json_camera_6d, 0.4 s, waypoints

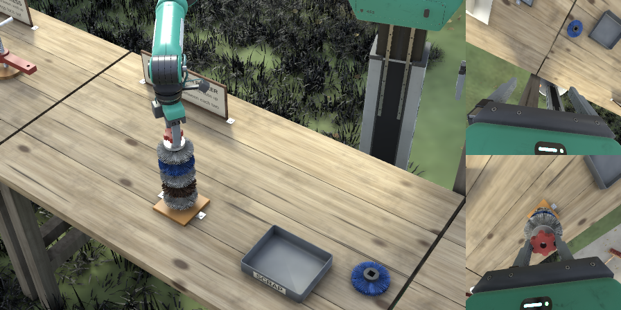R -157 -55 1887, 3 73 68, 36 63 -69, 48. L 575 -129 1629, 3 73 68, -95 -20 26, 110. Camera 1518, -3 -73 -68
{"right": {"position": [-0.157, -0.055, 1.887], "rotation": [0.932, -0.266, 0.245, 0.361, 0.626, -0.691], "gripper": 0.048}, "left": {"position": [0.575, -0.129, 1.629], "rotation": [-0.323, 0.653, -0.684, -0.946, -0.199, 0.257], "gripper": 0.110}}

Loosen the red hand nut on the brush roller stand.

{"right": {"position": [-0.156, -0.055, 1.888], "rotation": [0.457, -0.616, 0.642, 0.889, 0.291, -0.353], "gripper": 0.038}, "left": {"position": [0.575, -0.129, 1.629], "rotation": [-0.323, 0.653, -0.685, -0.946, -0.199, 0.257], "gripper": 0.110}}
